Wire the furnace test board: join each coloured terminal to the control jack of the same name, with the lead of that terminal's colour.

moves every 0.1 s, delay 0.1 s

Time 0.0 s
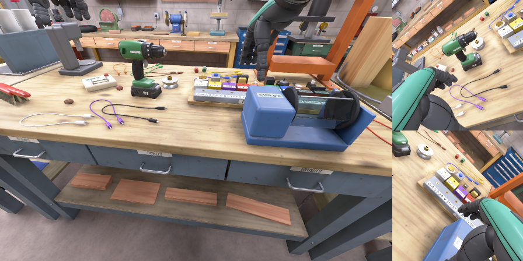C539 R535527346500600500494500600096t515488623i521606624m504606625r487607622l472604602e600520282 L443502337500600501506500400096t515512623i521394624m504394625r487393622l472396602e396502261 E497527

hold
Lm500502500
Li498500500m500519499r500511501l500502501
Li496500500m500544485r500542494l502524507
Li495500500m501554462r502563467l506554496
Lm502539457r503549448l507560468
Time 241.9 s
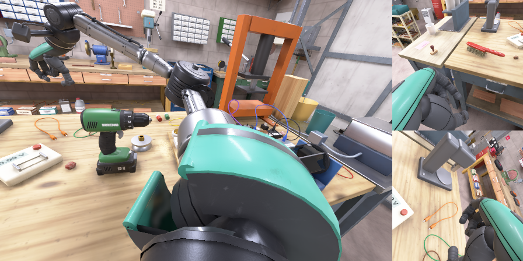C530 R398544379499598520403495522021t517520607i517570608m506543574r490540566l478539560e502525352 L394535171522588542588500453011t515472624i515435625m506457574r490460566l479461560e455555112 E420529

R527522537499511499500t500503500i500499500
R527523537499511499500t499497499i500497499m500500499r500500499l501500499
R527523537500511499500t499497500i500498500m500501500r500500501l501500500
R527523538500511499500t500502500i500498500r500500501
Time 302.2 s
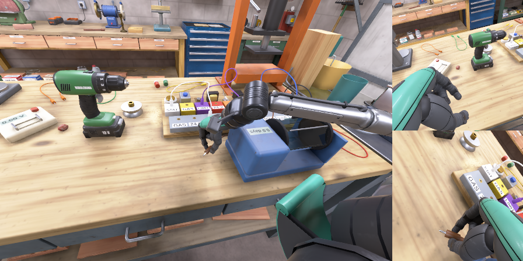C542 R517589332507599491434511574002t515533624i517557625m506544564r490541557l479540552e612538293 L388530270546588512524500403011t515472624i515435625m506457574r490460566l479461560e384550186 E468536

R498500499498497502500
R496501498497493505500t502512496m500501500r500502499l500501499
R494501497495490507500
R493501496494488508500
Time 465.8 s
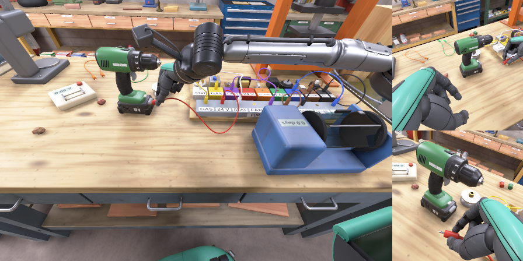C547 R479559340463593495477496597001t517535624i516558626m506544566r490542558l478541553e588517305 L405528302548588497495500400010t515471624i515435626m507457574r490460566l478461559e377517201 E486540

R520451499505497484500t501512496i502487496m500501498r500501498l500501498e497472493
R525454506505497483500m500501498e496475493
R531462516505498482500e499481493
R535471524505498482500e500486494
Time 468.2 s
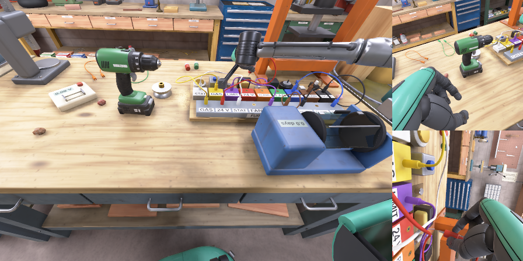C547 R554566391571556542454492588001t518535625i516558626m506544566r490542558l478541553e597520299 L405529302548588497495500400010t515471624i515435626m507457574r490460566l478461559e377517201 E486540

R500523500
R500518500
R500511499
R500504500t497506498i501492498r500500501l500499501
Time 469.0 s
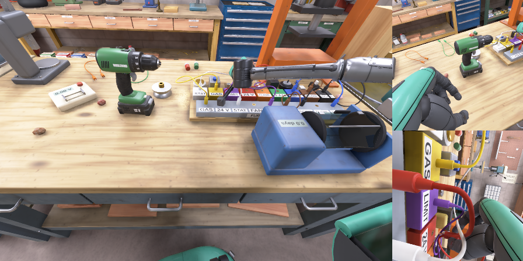C547 R554576391572555543454492588002t515534625i516558626m506544566r490542559l478540554e596522301 L405529302548588497495500400010t515471624i515435626m507457574r490460566l478461559e377517201 E486540

hold
R500499500
hold
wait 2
R505501496
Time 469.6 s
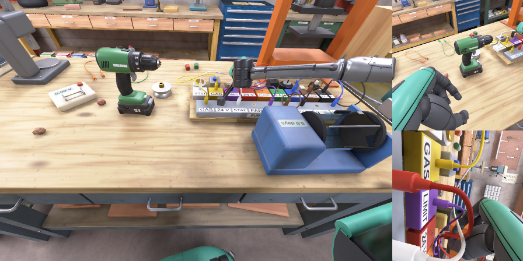C547 R554575391572555543454492588002t515534625i516558626m506544566r490542559l478540554e596522301 L405529302548588497495500400010t515471624i515435626m507457574r490460566l478461559e377517201 E486540

R510503493
R510505493
R508506496
R502504499
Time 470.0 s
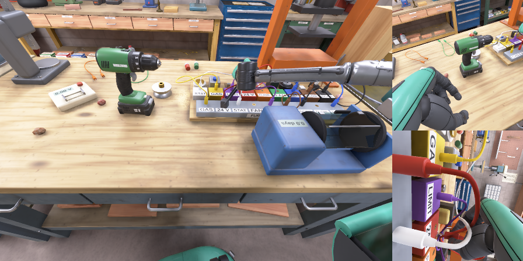C547 R558577389571555543454492588002t515534625i516558626m506544566r490542559l478540554e600524299 L405529302548588497495500400010t515471624i515435626m507457574r490460566l478461559e377517201 E486540

R497501503
R492500506
R489500507
R492500505
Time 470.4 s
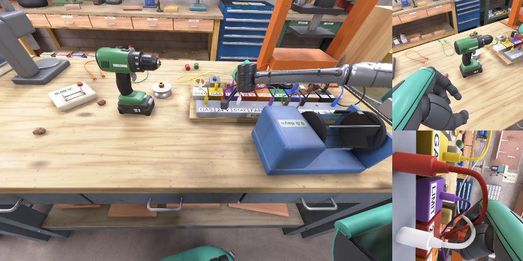C547 R556578391572555543454492588002t515534625i516557626m506544566r490542559l478540554e597524301 L405529302548588497495500400010t515471624i515435626m507457574r490460566l478461559e377517201 E486540

hold
hold
hold
R497500504
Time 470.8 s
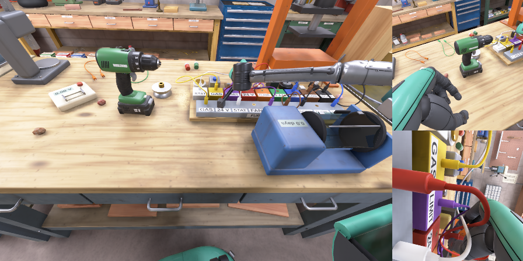C547 R555578392571556543454492588002t515534625i516557626m506544566r490542559l478540554e596524301 L405529302548588497495500400010t515471624i515435626m507457574r490460566l478461559e377517201 E486540

R493500508
R492501509
R493501508
Re493498504
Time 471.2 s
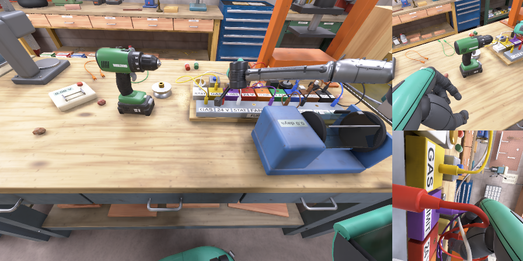C547 R552578395571555543454492588002t515534625i516557626m506544566r490542559l478540554e593524303 L405529302548588497495500400010t515471624i515435626m507457574r490460566l478461559e377517201 E486540

hold
hold
Rt501509498i502491497
R500498500t500507498i501493498
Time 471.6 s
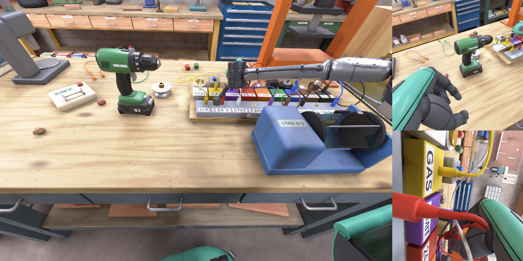C547 R552578395571556543454492588002t515534625i516557626m506544566r490542559l478540554e592523304 L405529302548588497495500400010t515471624i515435626m507457574r490460566l478461559e377517201 E486540

R500489500500496500500
R500479499500492500500t501508498i501493498
R502475497500490500500
R505478494500491500500
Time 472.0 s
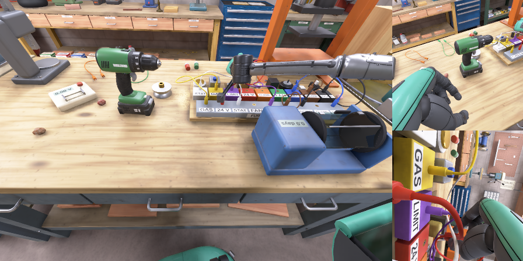C547 R552571395567556549445492583002t515534625i516557626m506544566r490542559l478540554e597521300 L405529302548588497495500400010t515471624i515435626m507457574r490460566l478461559e377517201 E486540

R509486487500494500500
R512495482e519499485
R509500486i501492497
R503500495
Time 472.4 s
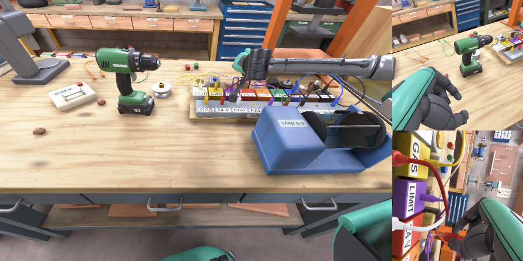C547 R555568389564555553441492580002t515534625i516557626m506544566r490542559l478540554e605521294 L405529302548588497495500400010t515471624i515435626m507457574r490460566l478461559e377517201 E486540

hold
Ri501493498
R500501500
R501509500
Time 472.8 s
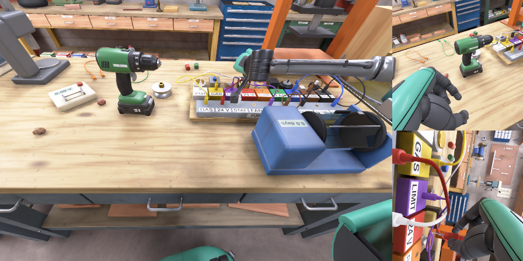C547 R555568389564556553441492580002t515534625i516557626m506544566r490542559l478540554e605521294 L405529302548588497495500400010t515471624i515435626m507457574r490460566l478461559e377517201 E486540

R501518500500501500500
R500520502500503500500
R499516504500505500500
R497511505500508500500
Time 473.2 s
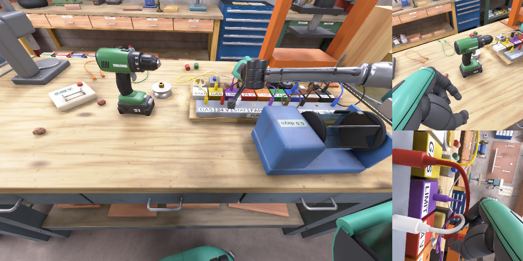C547 R556575390566556550444492583002t515534625i516557626m506544566r490542559l478540554e602523296 L405529302548588497495500400010t515471624i515435626m507457574r490460566l478461559e377517201 E486540

R497505506500509500500
R498502504500506500500
hold
R500500499
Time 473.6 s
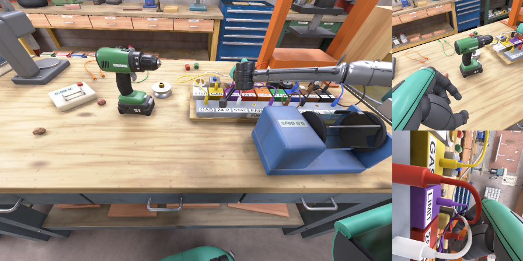C547 R555577391570556544452492587002t515534625i516557626m506544566r490542559l478540554e598524300 L405529302548588497495500400010t515471624i515435626m507457574r490460566l478461559e377517201 E486540

hold
hold
R500501500
R499503501
R499505501
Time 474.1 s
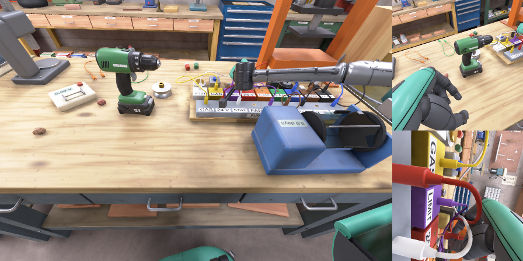C547 R555577391570556544452492587002t515534625i516557626m506544566r490542559l478540554e597524300 L405529302548588497495500400010t515471624i515435626m507457574r490460566l478461559e377517201 E486540

R500506500
R502504500e498497501
R503502500e498497501
hold
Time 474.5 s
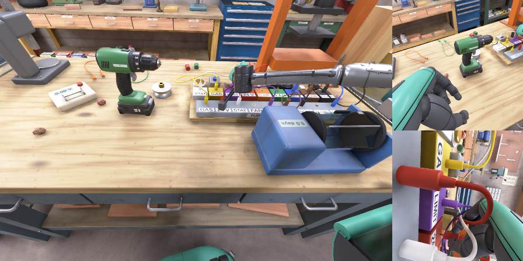C547 R555579391570556544452492587002t515534625i516557626m506544566r490542559l478540554e597524301 L405529302548588497495500400010t515471624i515435626m507457574r490460566l478461559e377517201 E486540

R501500500
hold
hold
hold
